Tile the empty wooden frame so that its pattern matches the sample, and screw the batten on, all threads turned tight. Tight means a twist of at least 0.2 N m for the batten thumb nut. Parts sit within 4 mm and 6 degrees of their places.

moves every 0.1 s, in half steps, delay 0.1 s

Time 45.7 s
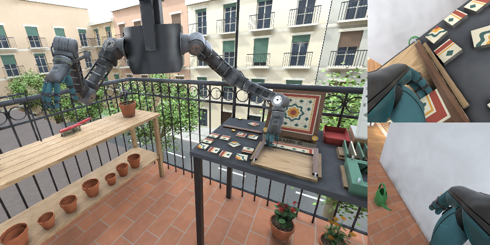C522 R387542423500600500492500400096t515488623i521606624m504606625r487607622e359553508 L617627480511598517552480583063t516492625i524414625m507414625r490459566e580549560

L485472490m499502499
L472462489496500503500i500500501m500499500
L449468486493500505500i500499501
L423484483488498509500
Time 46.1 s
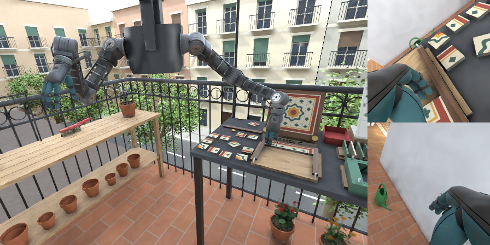C522 R387542423500600500492500400096t515488623i521606624m504606625r487607622e359553508 L613621477510598515552481583062t516492625i524415625m506415625r490459566e579548564

L403494477485498510500
L397500476485498510500
L408506477485498510500
L422512481486498509500
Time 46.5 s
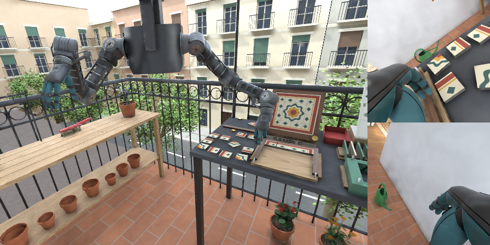C522 R387542423500600500492500400096t515488623i521606624m504606625r487607622e359553508 L593620473504600506552493585062t516492625i524415626m506415625r490459566e571553569

L444522486490500506500
L463528489
L482520495
L494508499499500502500
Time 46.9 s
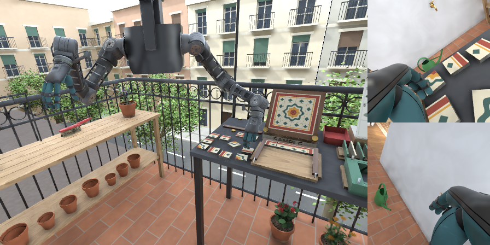C522 R387542423500600500492500400096t515488623i521606624m504606625r487607622e359553508 L582625469500600500552500585062t516492625i524415626m506415625r490459566e567557570

hold
hold
hold
hold
hold
